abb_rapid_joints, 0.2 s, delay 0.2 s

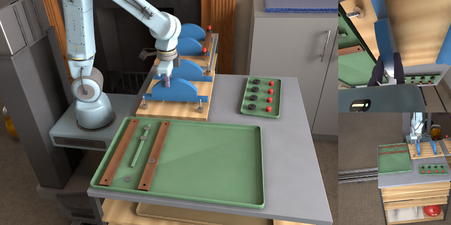R joints -18 2 -23 124 -17 64 -23, 397 -27 104, 0 -1 -100, -1 100 -1, 21. Torso joints 239. Base. Camera 638 -971 654, -21 79 -58, 98 21 -6
MoveAbsJ [-18.4,2.2,-23.4,123.7,-16.6,63.6,-23.1], vmax, fine, tool0;
g_MoveTo 21.1;
Set_torso [239.2];
Set_base [0.0,0.0,0.0];

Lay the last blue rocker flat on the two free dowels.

MoveAbsJ [-18.3,2.9,-23.4,124.6,-15.7,61.7,-22.9], vmax, fine, tool0;
g_MoveTo 0.4;
